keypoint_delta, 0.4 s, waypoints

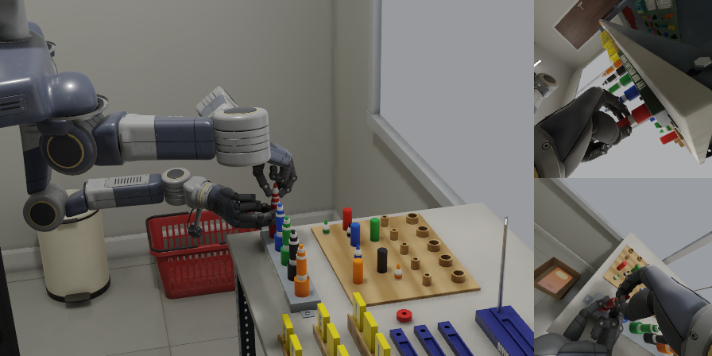R -16 782 1686, 0 100 0, 96 0 28, 5, tips 14 38 123, 23 54 123, 7 61 126, -10 42 56, -22 42 51. L -21 835 1682, 100 5 7, -7 0 100, 13, tips 14 -31 124, 23 -58 125, 6 -59 126, -10 -42 56, -22 -42 51. Base. Camera 905, -2 41 91, 100 4 0

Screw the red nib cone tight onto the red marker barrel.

R501500502506500514493500481t503512496i500502501m499488495r500501499l500500500 L500500501500500491499500515t502483495i498512495m500509495r500500500l501501501 B500500500
